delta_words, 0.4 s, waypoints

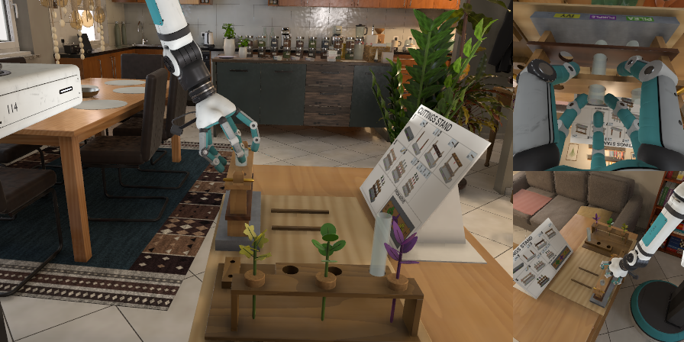R -38 293 982, 49 87 -8, 71 -35 61, 59, tips 0 -55 147, 52 -17 147, 10 12 147, -24 33 146, -22 -8 151. Base. Camera 475, 1 32 95, 100 -2 0

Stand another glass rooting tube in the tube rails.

R down 8 near 1 tipaway 0 close 15t500500500i500500500m494496497r500500500l509505496 B500500500
